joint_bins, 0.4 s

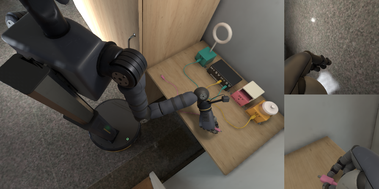R joints -9 10 54 108 -40 -94 126, 144 -683 888, 10 -68 -72, -99 -16 0, 3, tips 16 35 124, 16 60 125, 7 45 63, -10 43 56, -22 42 51. L joints -26 25 -32 103 -14 -96 77, 118 276 640, -63 11 -77, -56 -76 35, 96, tips 15 12 123, 21 -106 124, 4 -106 125, -13 -107 122, -28 -104 102. Torso joints 751. Base. Camera -152 -387 1648, 36 18 -92, 44 -90 0

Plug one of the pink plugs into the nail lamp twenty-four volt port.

113 141 115 130 173 173 95 0 128 131 127 129 124 127 128 128 128 128 128 128 128 128 128 128 128 128 128 128 128 128 255 128 128 128 128 128 128 128 128 128 128 128 128 128 128 128 128 128 128 128
